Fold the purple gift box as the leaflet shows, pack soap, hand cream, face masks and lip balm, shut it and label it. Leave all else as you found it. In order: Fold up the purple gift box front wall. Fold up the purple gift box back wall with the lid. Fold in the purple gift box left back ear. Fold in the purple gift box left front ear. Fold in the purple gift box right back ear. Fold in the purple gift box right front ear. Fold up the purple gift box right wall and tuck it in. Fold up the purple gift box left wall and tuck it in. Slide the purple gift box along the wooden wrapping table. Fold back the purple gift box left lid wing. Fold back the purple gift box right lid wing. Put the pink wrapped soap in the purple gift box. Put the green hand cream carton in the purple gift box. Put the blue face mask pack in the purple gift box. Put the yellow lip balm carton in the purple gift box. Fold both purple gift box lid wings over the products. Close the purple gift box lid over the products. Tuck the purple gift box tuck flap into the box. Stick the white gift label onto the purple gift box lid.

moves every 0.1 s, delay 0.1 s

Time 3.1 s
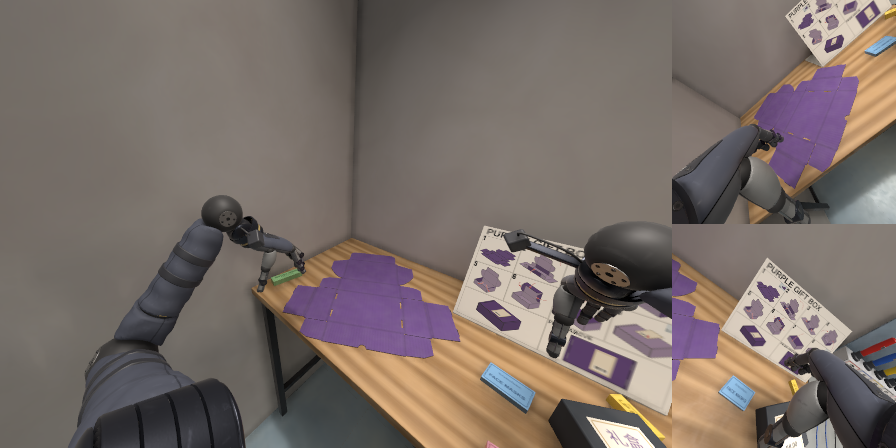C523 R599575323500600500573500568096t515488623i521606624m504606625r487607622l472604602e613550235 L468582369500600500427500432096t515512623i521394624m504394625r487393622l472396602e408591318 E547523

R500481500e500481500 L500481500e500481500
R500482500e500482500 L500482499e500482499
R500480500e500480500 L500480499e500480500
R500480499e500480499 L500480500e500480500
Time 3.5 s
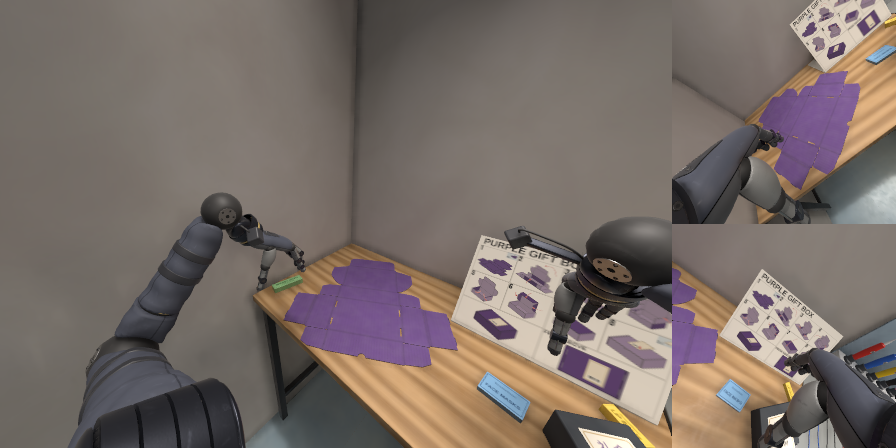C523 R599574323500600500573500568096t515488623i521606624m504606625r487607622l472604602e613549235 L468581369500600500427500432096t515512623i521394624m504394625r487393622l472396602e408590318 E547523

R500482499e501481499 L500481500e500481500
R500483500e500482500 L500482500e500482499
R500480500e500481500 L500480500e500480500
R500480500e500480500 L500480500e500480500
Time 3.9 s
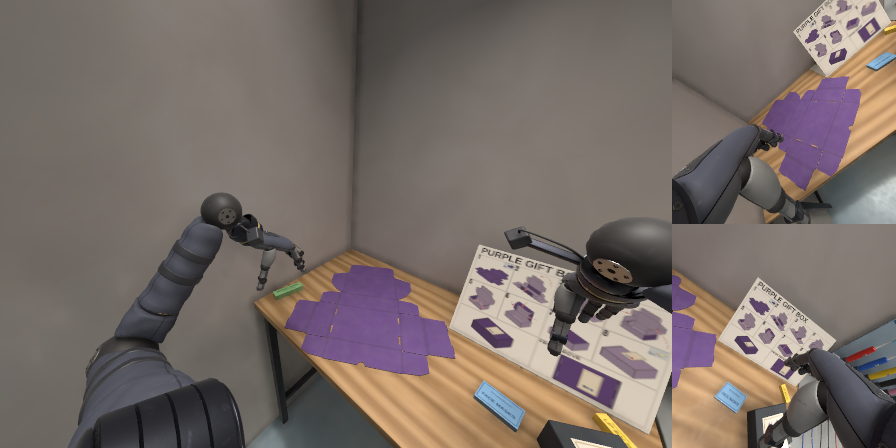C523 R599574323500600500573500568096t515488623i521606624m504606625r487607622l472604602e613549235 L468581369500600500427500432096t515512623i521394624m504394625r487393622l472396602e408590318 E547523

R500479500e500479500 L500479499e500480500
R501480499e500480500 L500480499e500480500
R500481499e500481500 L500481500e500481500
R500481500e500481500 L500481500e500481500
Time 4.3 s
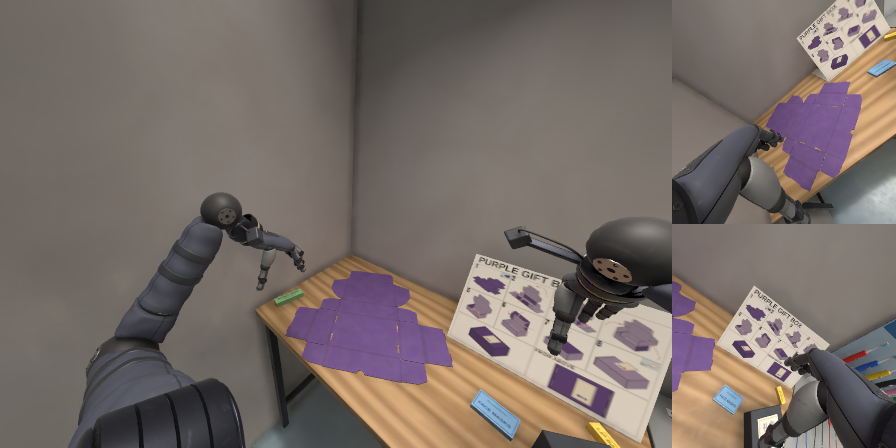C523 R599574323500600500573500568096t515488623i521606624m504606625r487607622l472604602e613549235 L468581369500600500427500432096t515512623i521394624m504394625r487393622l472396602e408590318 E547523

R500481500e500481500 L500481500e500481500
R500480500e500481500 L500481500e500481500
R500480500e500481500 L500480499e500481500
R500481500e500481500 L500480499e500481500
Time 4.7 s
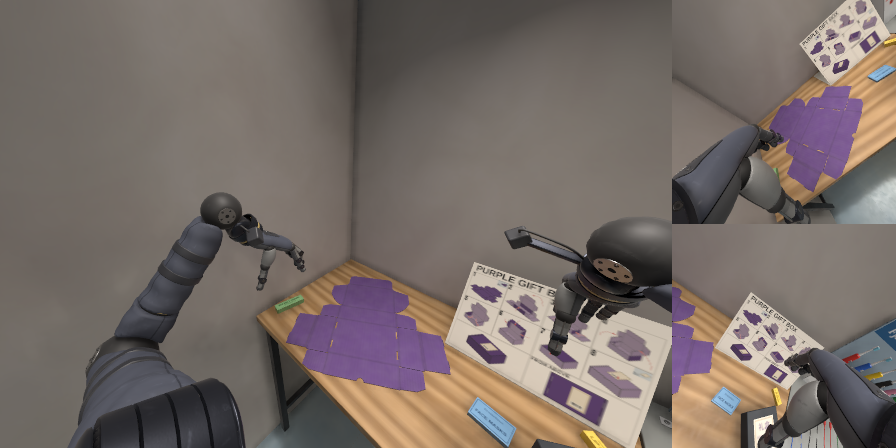C523 R599574323500600500573500568096t515488623i521606624m504606625r487607622l472604602e613549235 L467581369500600500427500432096t515512623i521394624m504394625r487393622l472396602e408590318 E547523

R500482499e500482500 L501482500e500481500
R500482499e500482500 L501482500e500481500
R500482500e500481500 L500482500e500482499
R500480500e500480500 L500480500e500481500
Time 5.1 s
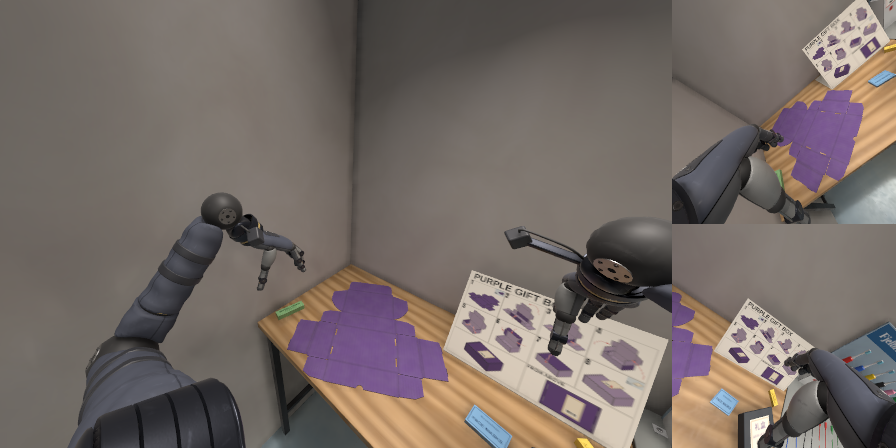C523 R599574323500600500573500568096t515488623i521606624m504606625r487607622l472604602e613549235 L468581369500600500427500432096t515512623i521394624m504394625r487393622l472396602e408590318 E547523

R500480500e500481500 L500480500e500481500
R500483500e500482500 L500483499e500482498
R500488500e501485499 L500488499e499486496
R501493499e501491499 L500493500e499491497
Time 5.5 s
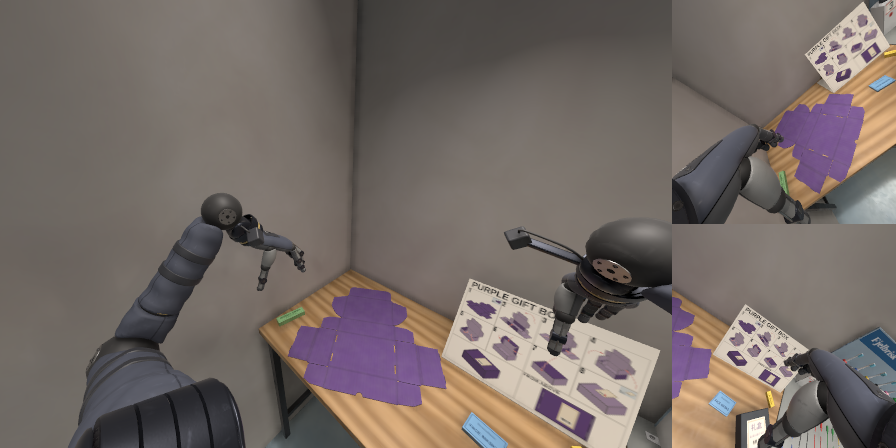C523 R599575323500600500573500568096t515488623i521606624m504606625r487607622l472604602e613550235 L468582369500600500427500432096t515512623i521394624m504394625r487393622l472396602e408591318 E547523

R500497499 L500497500
R500499500
hold
hold
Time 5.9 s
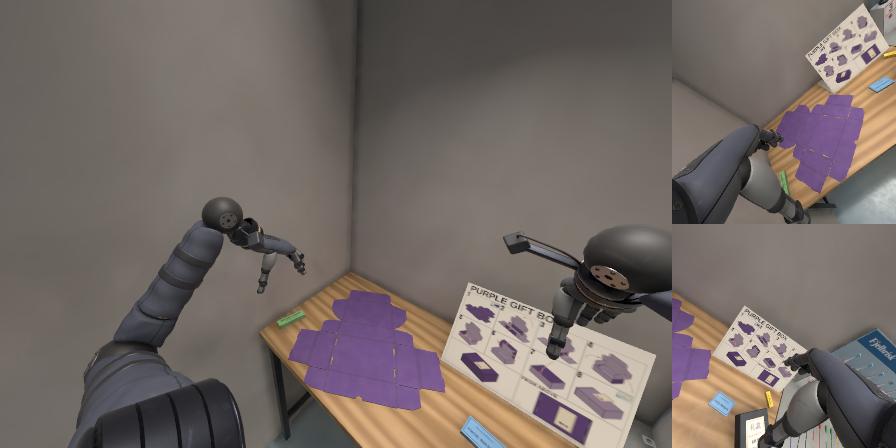C523 R599576323500600500573500568096t515488623i521606624m504606625r487607622l472604602e613551235 L468583369500600500427500432096t515512623i521394624m504394625r487393622l472396602e408592317 E547523

hold
hold
L501500501
L504504505500500498500
L508510509500501497500e503507499
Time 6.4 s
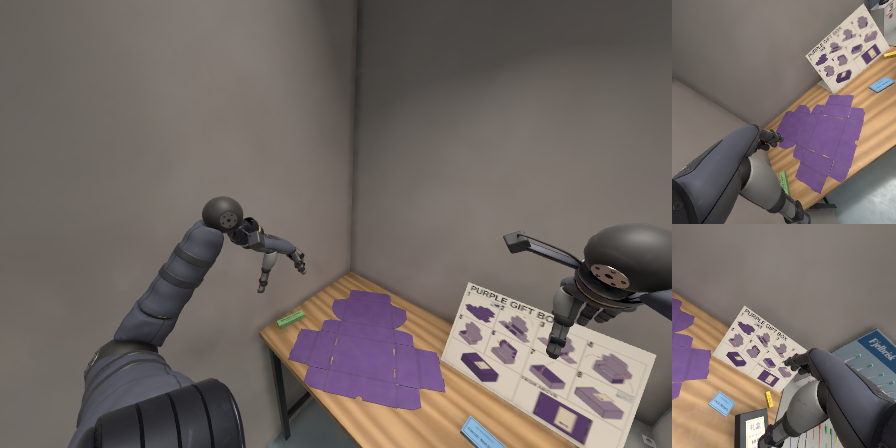C523 R599576323500600500573500568096t515488623i521606624m504606625r487607622l472604602e613551235 L468583369500600500427500432096t515512623i521394624m504394625r487393622l472396602e408591317 E547523

L512516513500501496500e506511499
L517521516501501494500e508514499
L521527519501502493500e509517498
L526532520501502493500e512518499
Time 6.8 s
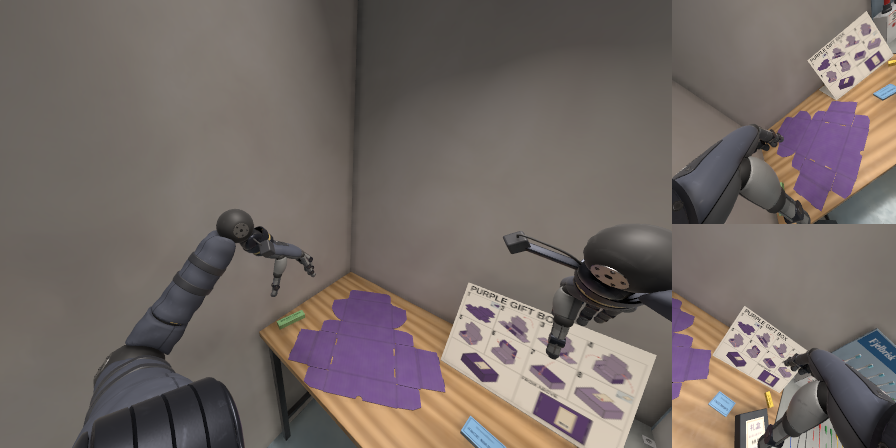C523 R599576323500600500573500568096t515488623i521606624m504606625r487607622l472604602e613550235 L475591376508600500426506433096t515512623i521394624m504394625r487393622l472396602e411595317 E547523

L531537521502502492500e514520498
L536541520503503492500e516522498
L540544517504503493500e519523498
L544545514505503493500
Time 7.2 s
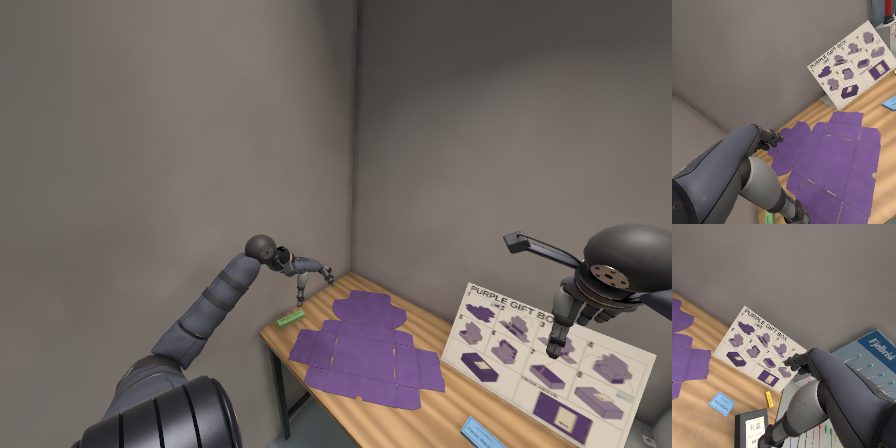C523 R599576323500600500573500568096t515488623i521606624m504606625r487607622l472604602e613550235 L489608385519598502424516437096t515512623i521394624m504394625r487393622l472396602e417604317 E547523

L548545509506504493500
L551543504506505494500
L552540500507506495500e523518500
L550536496507506495500e521515499
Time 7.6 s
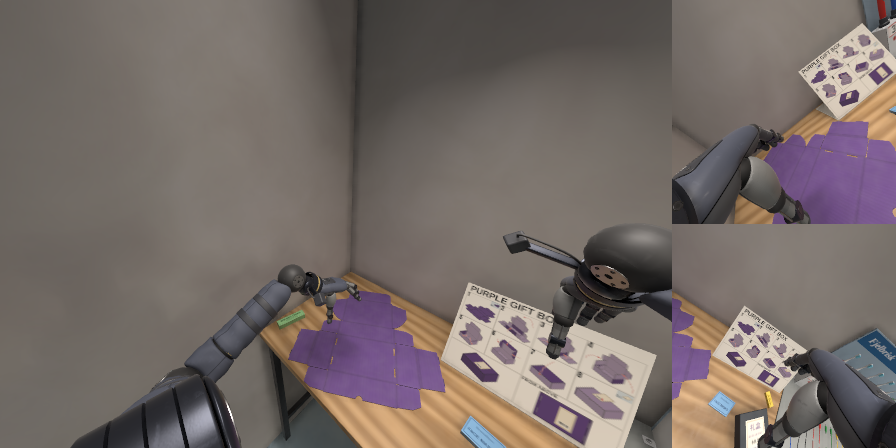C523 R599576323500600500573500568096t515488623i521606624m504606625r487607622l472604602e613550235 L511628389528596508422527444096t515512623i521394624m504394625r487393622l472396602e426613317 E547523

L547532492507506496500e520513499
L543526490507506497500e519512499
L537520489506505497500e516510499
L529515490505504497500e512507499
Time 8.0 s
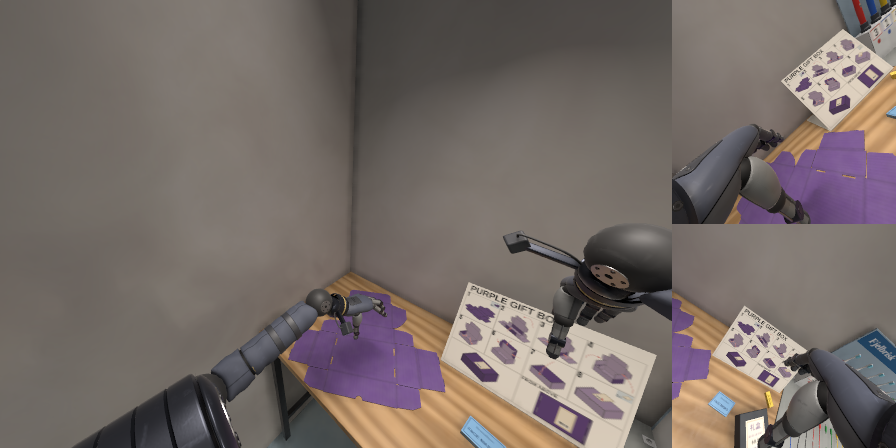C523 R599576323500600500573500568096t515488623i521606624m504606625r487607622l472604602e613550235 L531641386533593515419536454096t515512623i521394624m504394625r487393622l472396602e436619317 E547523

L521510492504503498500e509505499
L512505495503502499500e505503499
L504502498e502501499
hold
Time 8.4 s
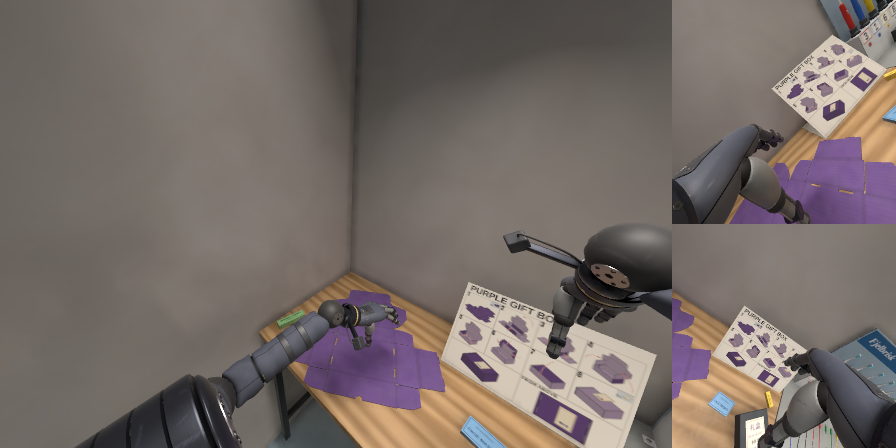C523 R599576323500600500573500568096t515488623i521606624m504606625r487607622l472604602e613550235 L539645383536591518418540460096t515512623i521394624m504394625r487393622l472396602e440621317 E547523

hold
hold
B500500499
B500500496
B500500491
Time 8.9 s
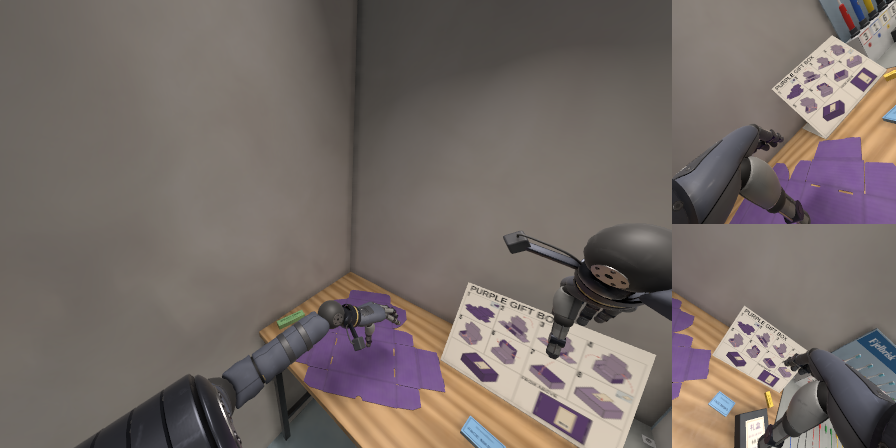C523 R599576323500600500573500568096t515488623i521606624m504606625r487607622l472604602e613551235 L539645383536591518418541460096t515512623i521394624m504394625r487393622l472396602e440621317 E547523

B500500485
B500500480
R501500499 L502500499 B500500475
B500500471
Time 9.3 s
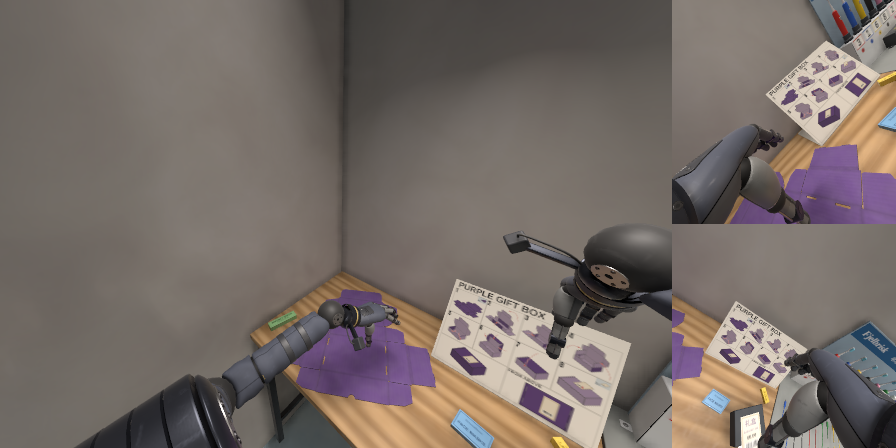C523 R599576323500600500573500568096t515488623i521606624m504606625r487607622l472604602e613551236 L539645383536591518418541460096t515512623i521394624m504394625r487393622l472396602e439621316 E547523

B500500466
B500500462
B500500457
R501500499 B500500453
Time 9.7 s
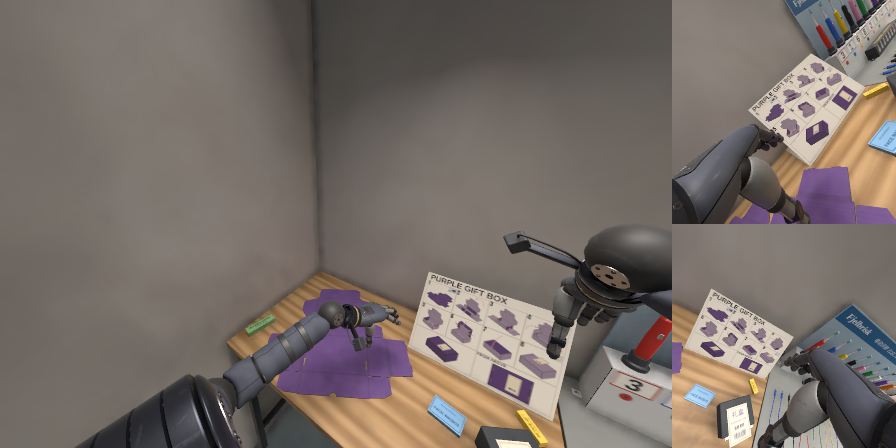C523 R599576323500600500573500568096t515488623i521606624m504606625r487607622l472604602e613551237 L539645383536591518418541459096t515512623i521394624m504394625r487393622l472396602e439621316 E547523

L501499499 B500500448
B500500445
R500499499 B500500441
B500500438
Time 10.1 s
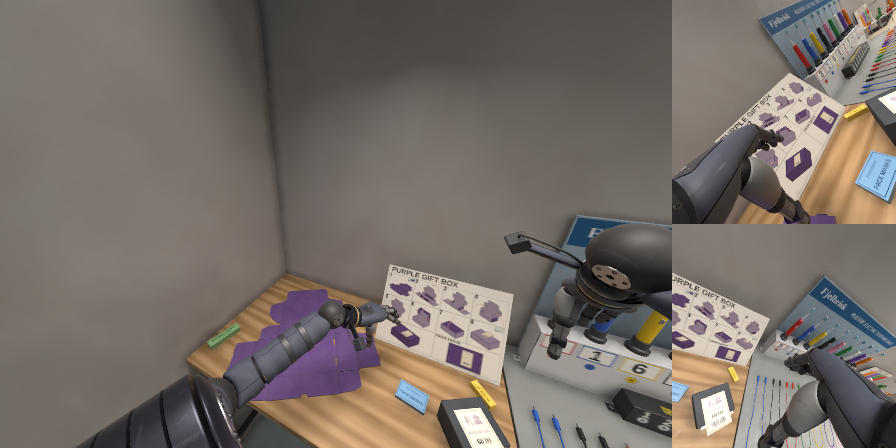C523 R599576323500600500573500568096t515488623i521606624m504606625r487607622l472604602e613551238 L540645383536591518418540459096t515512623i521394624m504394625r487393622l472396602e438621316 E547523

R500499499 B500500434
B500500431
B500500428
R500500499 B500500426
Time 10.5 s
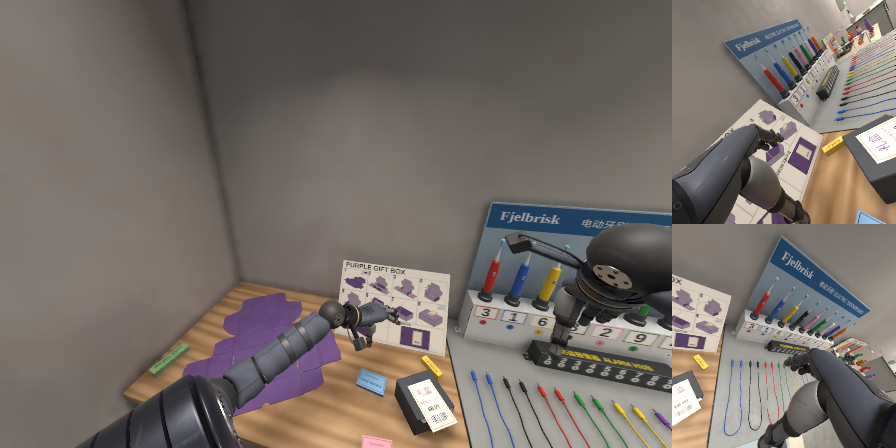C523 R599576323500600500573500568096t515488623i521606624m504606625r487607622l472604602e613550238 L540645383536591518418540459096t515512623i521394624m504394625r487393622l472396602e438621315 E547523

R500500499 B500500423
B500500421
L501500499 B500500419
B500500418
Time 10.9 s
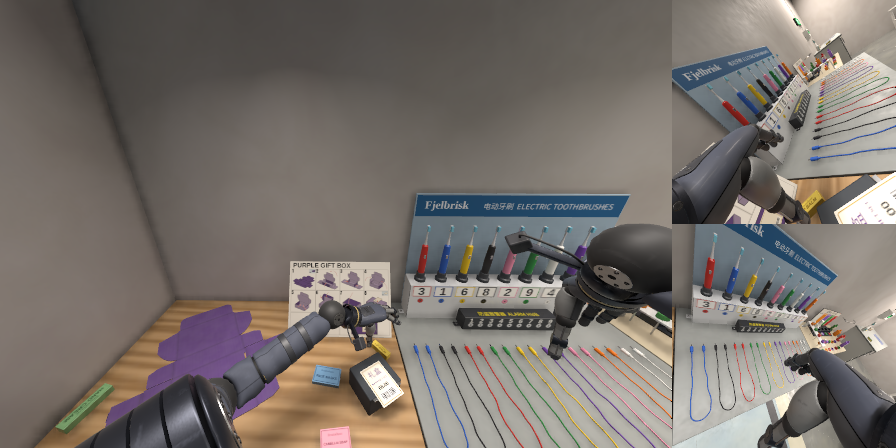C523 R599576323500600500573500568096t515488623i521606624m504606625r487607622l472604602e613551238 L540645383536591518418540460096t515512623i521394624m504394625r487393622l472396602e437621315 E547523

B500500417
B500500416
B500500415
B500500415
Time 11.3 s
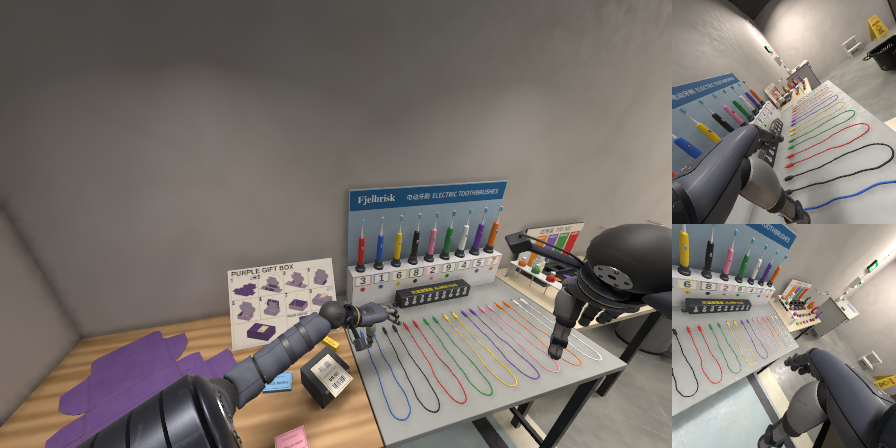C523 R599576323500600500573500568096t515488623i521606624m504606625r487607622l472604602e612551239 L540645383536591518418540459096t515512623i521394624m504394625r487393622l472396602e437621315 E547523

B500500415
B500500415
B500500416
B500500417
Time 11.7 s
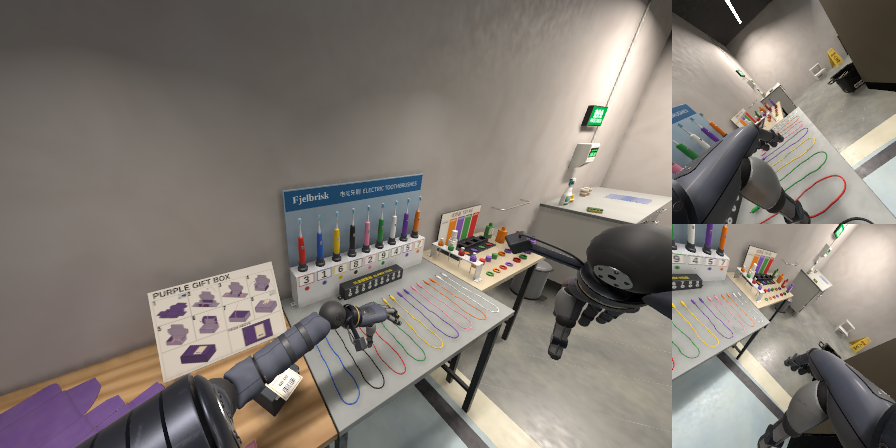C523 R599576323500600500573500568096t515488623i521606624m504606625r487607622l472604602e612551238 L540645383536591518418540459096t515512623i521394624m504394625r487393622l472396602e437621315 E547523

B500500418
B500500420
B500500422
L499499500 B500500424
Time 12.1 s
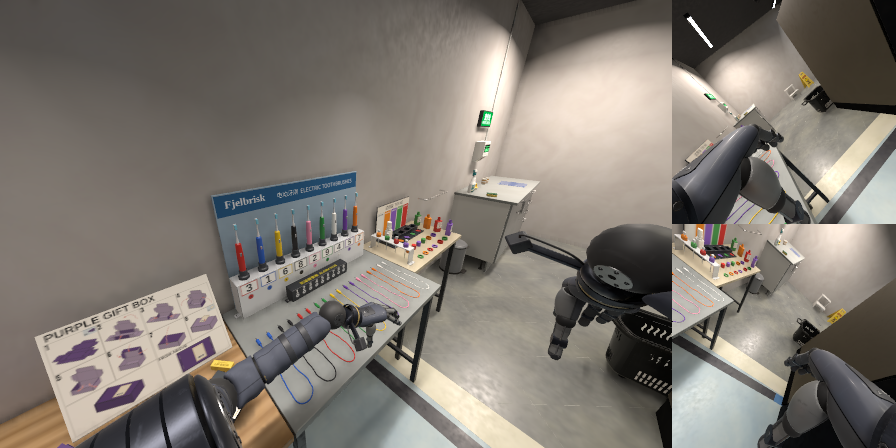C523 R599576323500600500573500568096t515488623i521606624m504606625r487607622l472604602e613551238 L540645383536591518418540459096t515512623i521394624m504394625r487393622l472396602e438621315 E547523

B500500426
B500500428
B500500431
B500500435
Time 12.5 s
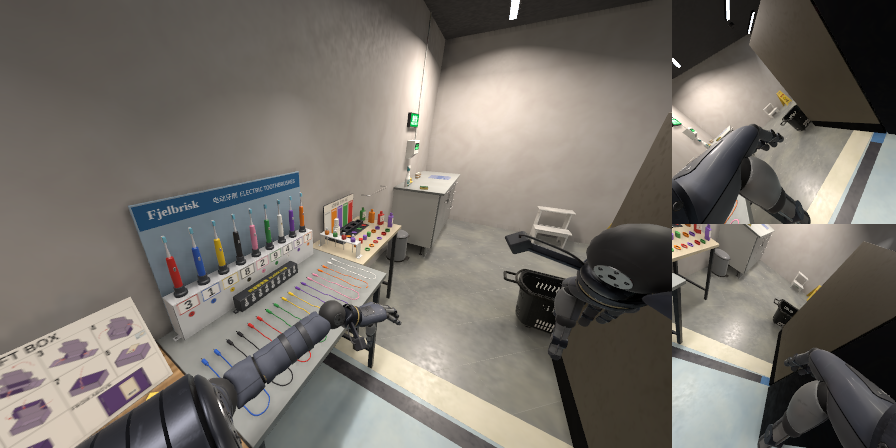C523 R599576323500600500573500568096t515488623i521606624m504606625r487607622l472604602e613551238 L540645383536591518418540460096t515512623i521394624m504394625r487393622l472396602e438621315 E547523

B500500439
B500500442
L499500500 B500500446
B500500450
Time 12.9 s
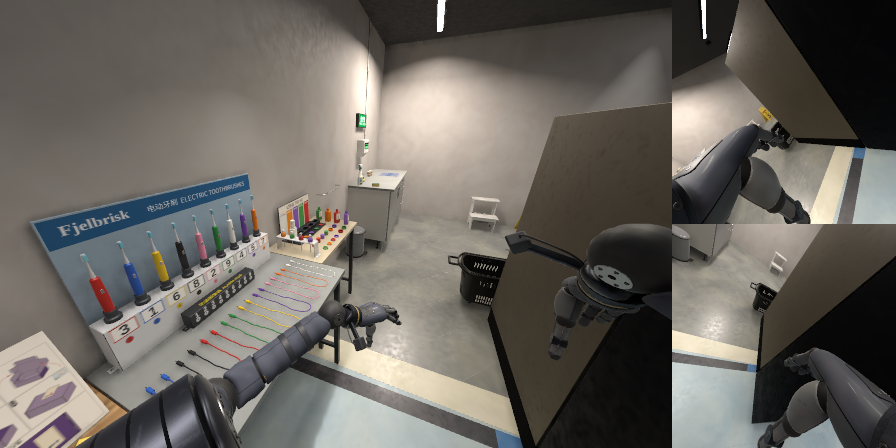C523 R599576323500600500573500568096t515488623i521606624m504606625r487607622l472604602e613551237 L540645383536591518418540460096t515512623i521394624m504394625r487393622l472396602e438621316 E547523

R499500500 B500500454
B500500458
B500500463
L499500500 B500500468
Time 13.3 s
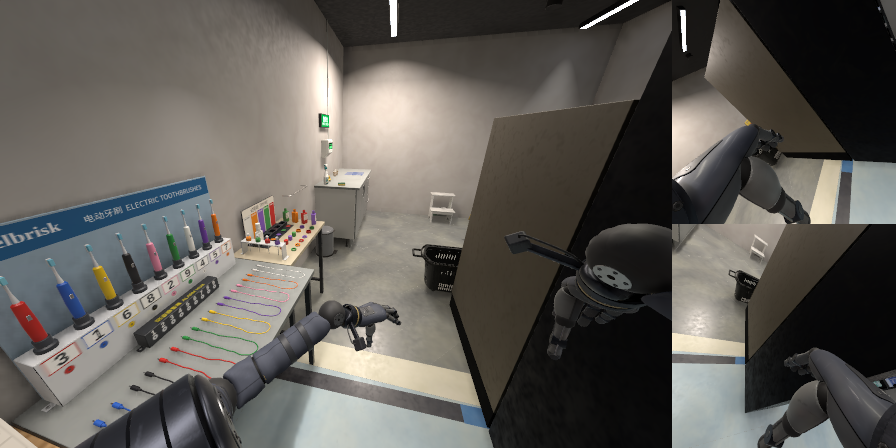C523 R599576323500600500573500568096t515488623i521606624m504606625r487607622l472604602e613551237 L540645383536591518418540460096t515512623i521394624m504394625r487393622l472396602e439621316 E547523

B500500472
B500500477
R499500501 L499499500 B500500482
B500500487
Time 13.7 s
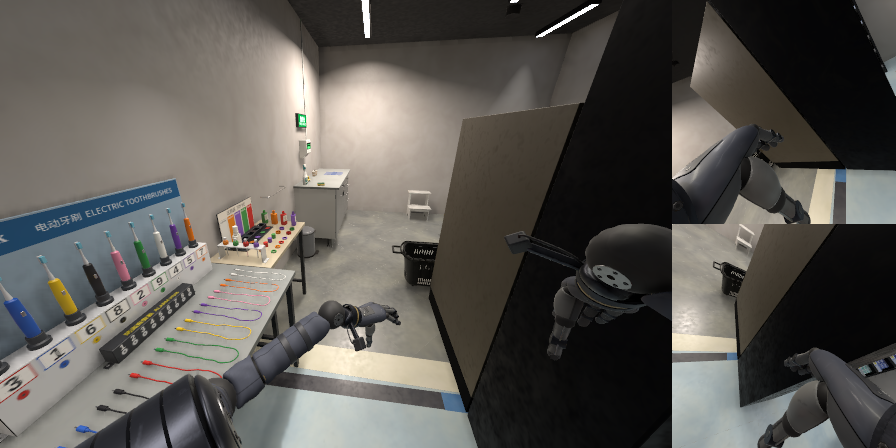C523 R599576323500600500573500568096t515488623i521606624m504606625r487607622l472604602e613551236 L539645383536591518418540460096t515512623i521394624m504394625r487393622l472396602e440621317 E547523

L499500500 B500500492
B499500497
B491500500
B477500501
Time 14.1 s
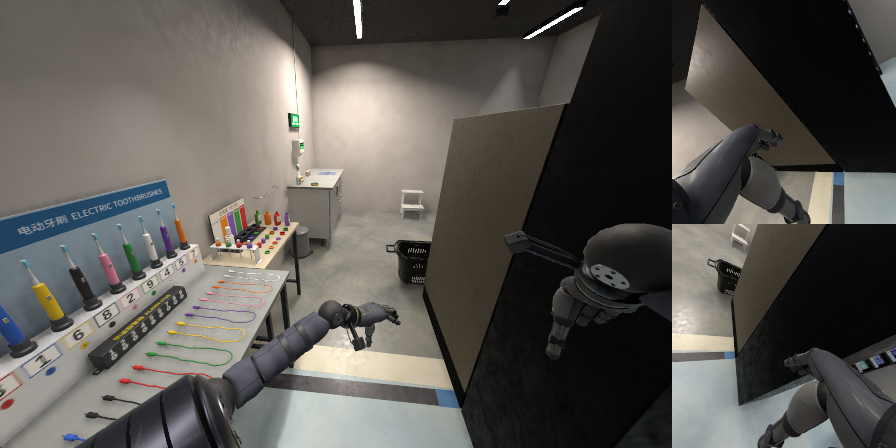C523 R599576323500600500573500568096t515488623i521606624m504606625r487607622l472604602e613551235 L539645383536591518418540459096t515512623i521394624m504394625r487393622l472396602e440621317 E547523

B462500501
B452500501
B448500501
R496496496 B449500501
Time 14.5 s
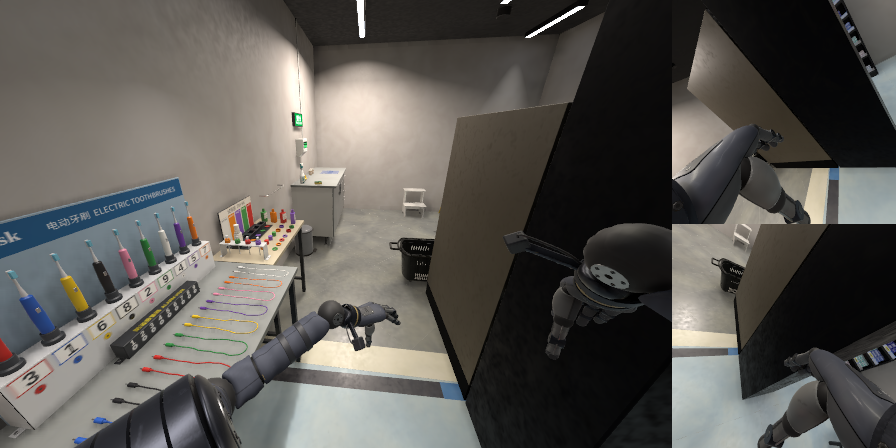C523 R598576323500600500573500568096t515488623i521606624m504606625r487607622l472604602e615550237 L539645383536592518418540459096t515512623i521394624m504394625r487393622l472396602e442621318 E547523

B457500500
B470500500
B487500500
B498500502
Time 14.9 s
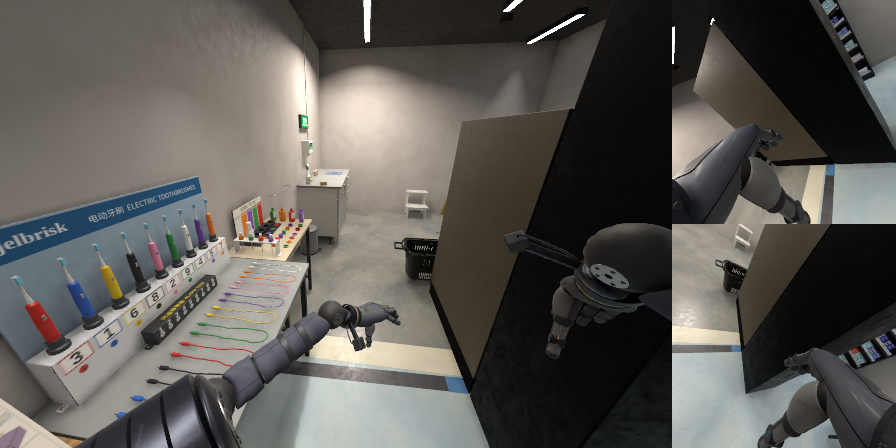C522 R599575323500600500573499568096t515488623i521606624m504606625r487607622l472604602e615551237 L540645383537591518418541460096t515512623i521394624m504394625r487393622l472396602e442621318 E548523

B501500505
B501500510
B500500515
B500500519
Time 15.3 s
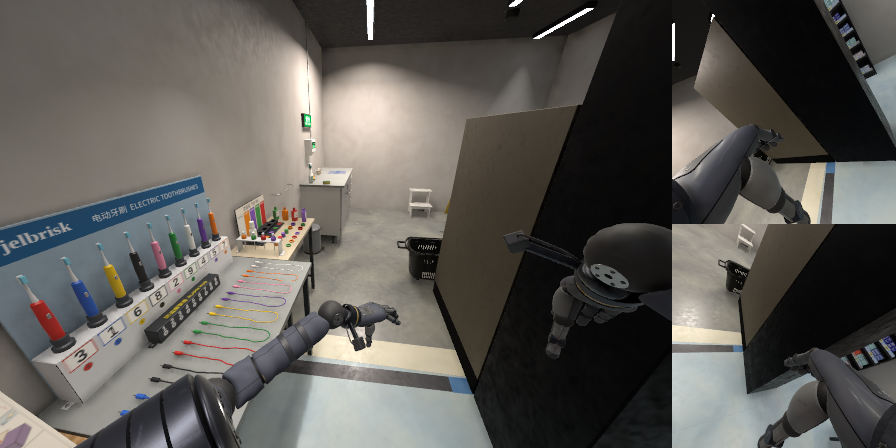C523 R599576323500600500573500568096t515488623i521606624m504606625r487607622l472604602e612550234 L539645383536592518418540459096t515512623i521394624m504394625r487393622l472396602e440621317 E547523

B500500523
L499500501 B500500527
R501501501 B500500531
B500500535
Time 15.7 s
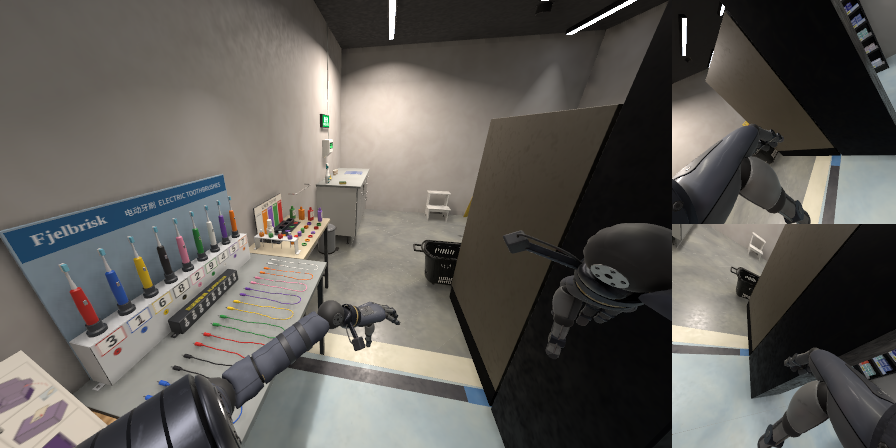C523 R599576323500600500573500568096t515488623i521606624m504606625r487607622l472604602e613550234 L539645383536591518418540459096t515512623i521394624m504394625r487393622l472396602e441621317 E547523

R498499500 B500500540
B500500544
L499500500 B500500547
B500500550
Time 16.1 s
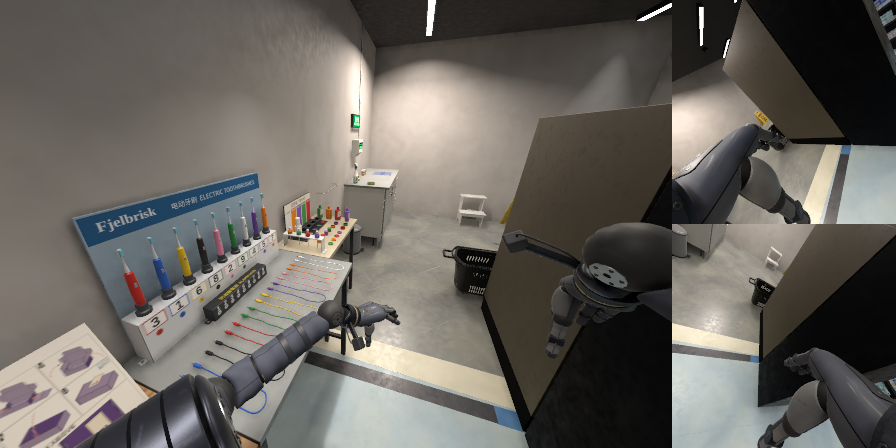C522 R598576323500600500573500568096t515488623i521606624m504606625r487607622l472604602e613550233 L539645383536591518418541460096t515512623i521394624m504394625r487393622l472396602e442621318 E547523

B500500553
B500500557
R499500500 B500500561
L499500500 B500500564
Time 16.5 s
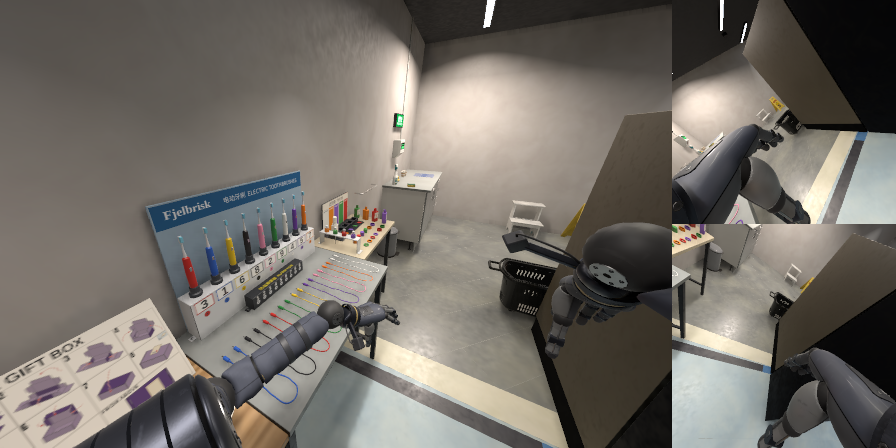C523 R598576323500600500573500568096t515488623i521606624m504606625r487607622l472604602e613550233 L539645383536591518418541460096t515512623i521394624m504394625r487393622l472396602e442621318 E547523

B500500566
B500500569
B500500571
B500500574
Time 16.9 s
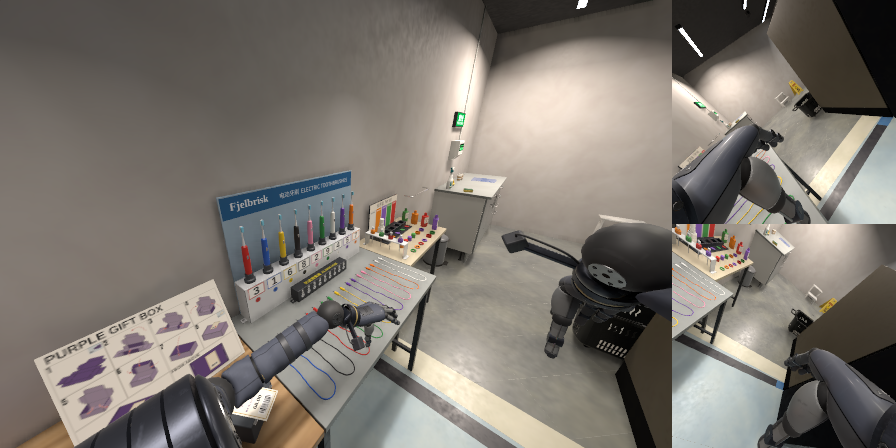C523 R598576323500600500573500568096t515488623i521606624m504606625r487607622l472604602e613550232 L539645383536591518418541459096t515512623i521394624m504394625r487393622l472396602e442621318 E547523

L499499500500499500500 B500500576
B500500578
R499499500 B500500579
L500500499 B500500581
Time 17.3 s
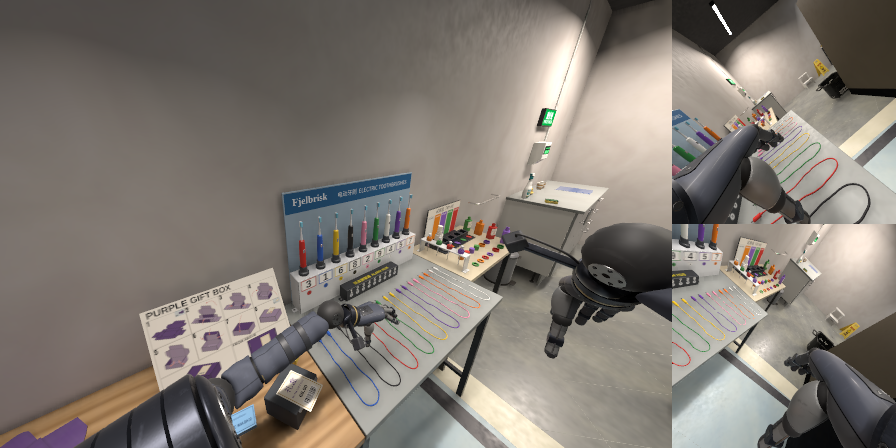C523 R598576323500600500573500568096t515488623i521606624m504606625r487607622l472604602e613550232 L538645383536591518418540459096t515512623i521394624m504394625r487393622l472396602e443621318 E547523

B500500583
B500500584
B500500585
B500500585
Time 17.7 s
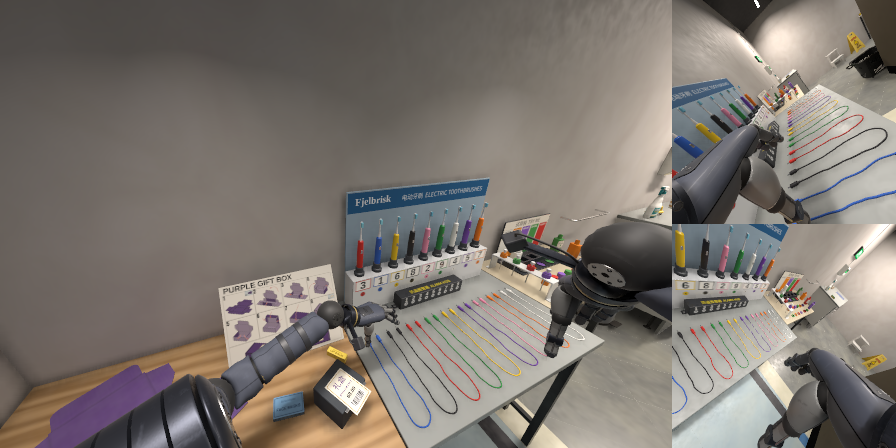C523 R598576324500600500573500568096t515488623i521606624m504606625r487607622l472604602e613550232 L538645383536591518418540459096t515512623i521394624m504394625r487393622l472396602e443621318 E547523

B500500586
B500500586
B500500586
B500500586
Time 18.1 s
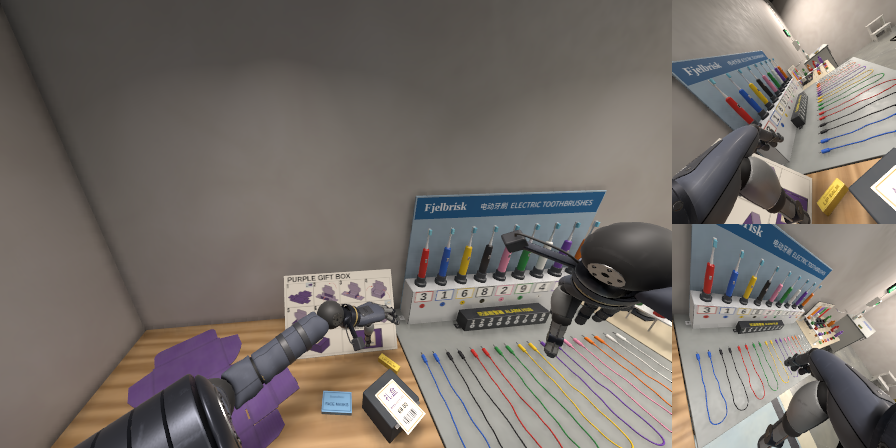C523 R598576324500600500573500568096t515488623i521606624m504606625r487607622l472604602e613550232 L538645383536591518418540459096t515512623i521394624m504394625r487393622l472396602e443621318 E547523

B500500585
B500500585
B500500584
B500500582
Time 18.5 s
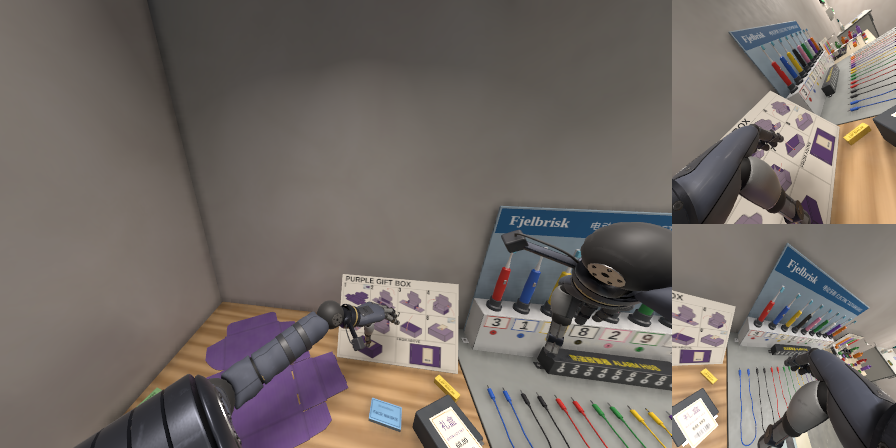C523 R598576324500600500573500568096t515488623i521606624m504606625r487607622l472604602e613550232 L538645383536591518418540459096t515512623i521394624m504394625r487393622l472396602e443621318 E547523

B500500580
R500500499 B500500579
B500500578
B500500576
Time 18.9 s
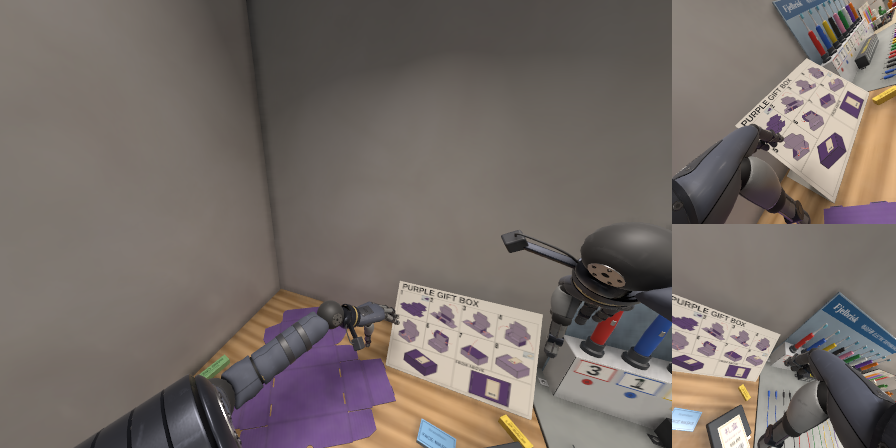C523 R598576324500600500573500568096t515488623i521606624m504606625r487607622l472604602e613550232 L538645383536591518418541459096t515512623i521394624m504394625r487393622l472396602e443621318 E547523

B500500573
B500500571
B500500568
B500500565
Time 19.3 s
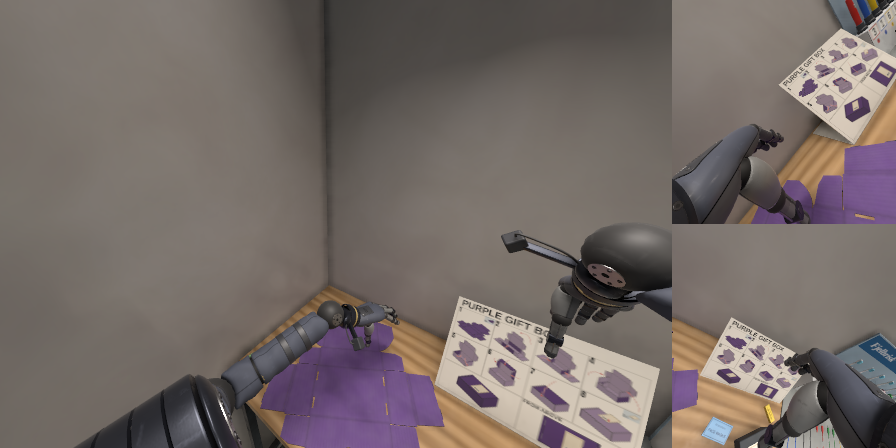C523 R598576323500600500573500568096t515488623i521606624m504606625r487607622l472604602e613550232 L538645383536591518418541459096t515512623i521394624m504394625r487393622l472396602e442621318 E547523

B500500562
B500500560
B500500556
B500500552
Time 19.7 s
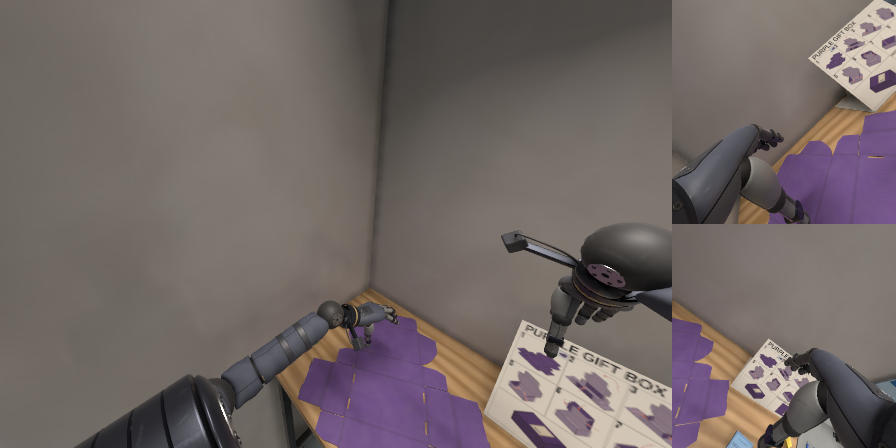C523 R598576323500600500573500568096t515488623i521606624m504606625r487607622l472604602e613550233 L538645383536591518418541459096t515512623i521394624m504394625r487393622l472396602e442621318 E547523

R501500499 B500500549
L501500499 B500500546
B500500542
B500500537
